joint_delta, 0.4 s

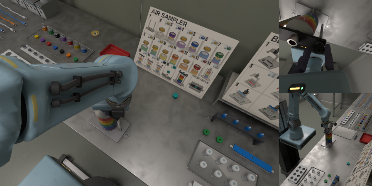R joints 13 10 19 123 -19 55 141, 429 21 212, 0 0 -100, 55 -84 0, 41. Torso joints 552. Base. Camera 285 -125 664, 45 26 -86, 55 -83 4

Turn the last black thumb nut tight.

R545517574484475507038500 B500500500
